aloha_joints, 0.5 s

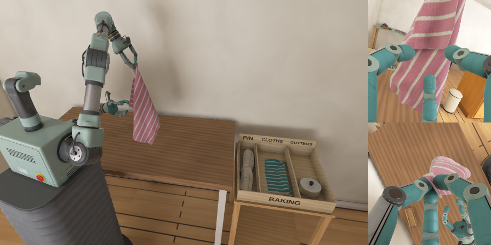R joints 147 -4 -143 45 -109 148 9, 519 -175 1467, 9 -51 -86, -62 65 -45, 0, tips 0 -4 148, 10 8 148, -5 5 148. L joints 44 19 -37 90 -63 56 -125, 526 -60 1201, 1 -96 27, -62 21 75, 41, tips 0 29 147, 25 -14 147, -25 -14 147. Torso joints 455. Base. Camera -457 -853 1880, 77 32 -55, 38 -93 -2
[0.775, 0.327, -0.654, 1.565, -1.103, 0.979, -2.182, 0.29, 0.000, 0.029, 0.147, 0.025, -0.014, 0.147, -0.025, -0.014, 0.147, 2.562, -0.065, -2.495, 0.779, -1.909, 2.586, 0.151, 0.00, 0.000, -0.004, 0.148, 0.010, 0.008, 0.148, -0.005, 0.005, 0.148, 0.455, 0.000, 0.000, 0.000]

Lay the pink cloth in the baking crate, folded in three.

[0.867, 0.484, -0.764, 1.661, -1.105, 0.929, -1.680, 0.29, 0.000, 0.029, 0.147, 0.026, -0.015, 0.146, -0.024, -0.014, 0.147, 2.562, -0.065, -2.495, 0.778, -1.909, 2.586, 0.151, 0.11, 0.000, 0.016, 0.137, -0.012, -0.006, 0.134, 0.016, -0.009, 0.132, 0.455, 0.000, 0.000, 0.000]
